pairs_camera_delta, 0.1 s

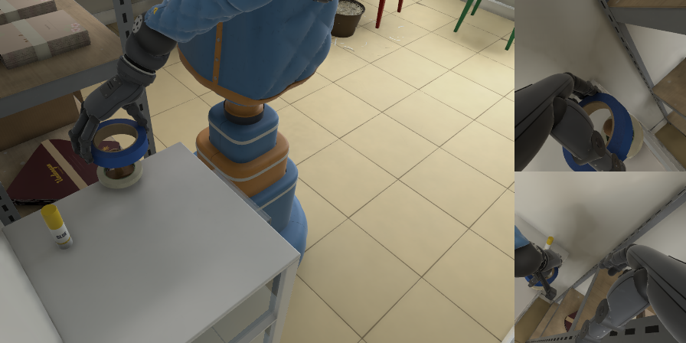R -236 -376 688, -5 69 72, -75 45 -49, 96, tips 17 -13 122, 29 106 124, 6 107 125, -18 107 121. L -272 -66 777, -5 69 72, 84 -36 40, 96, tips 17 12 121, 29 -107 123, 6 -109 123, -18 -104 121. Camera 633, 5 -70 -72

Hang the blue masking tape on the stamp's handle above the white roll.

R: position x=+0 y=+0 z=+0 rotation rx=-0.1 ry=+0.0 rz=+0.0 | L: position x=-6 y=-1 z=+0 rotation rx=-0.1 ry=-0.2 rz=+0.3 grip=-7 thumb thumb_x=+0 thumb_y=-13 thumb_z=+3 index index_x=+0 index_y=+10 index_z=+3 middle middle_x=+0 middle_y=+4 middle_z=+1 ring ring_x=+0 ring_y=+4 ring_z=+0
